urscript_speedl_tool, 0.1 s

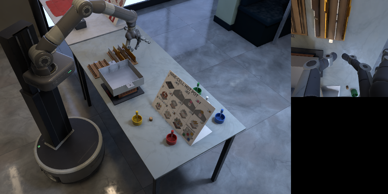R -93 1214 1683, 6 100 4, 81 -7 58, 14, tips 0 -20 176, 30 125 157, 0 17 178, -30 125 157. Base. Camera 2199, 0 73 69, 100 0 0

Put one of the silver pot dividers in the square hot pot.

speedl(in_tool([0.279, -0.018, 0.040, -0.06, 0.00, 0.15]), a=5)
rq_move(231)
set_thumb([0.000, 0.000, 0.000])
set_index([0.000, 0.000, 0.000])
set_middle([0.000, 0.000, 0.000])
set_ring([0.000, 0.000, 0.000])
set_base([0.000, 0.000, 0.00])
